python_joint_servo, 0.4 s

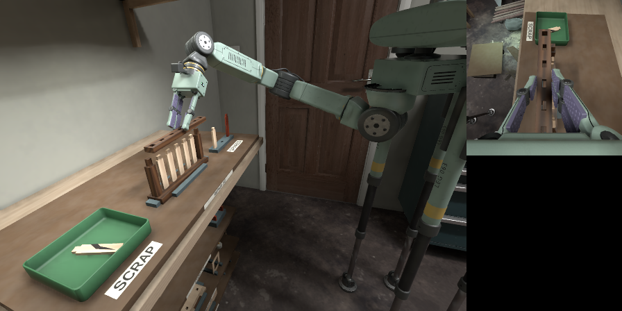R joints 47 103 -68 77 120 -80 148, 838 62 200, 25 59 -77, 93 -37 2, 27. Torso joints 603. Camera 686 659 370, 2 -90 -43, -100 2 -7
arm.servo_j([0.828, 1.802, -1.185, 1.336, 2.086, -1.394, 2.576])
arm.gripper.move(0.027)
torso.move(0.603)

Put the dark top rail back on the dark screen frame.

arm.servo_j([0.793, 1.773, -1.205, 1.265, 2.054, -1.393, 2.521])
arm.gripper.move(0.001)
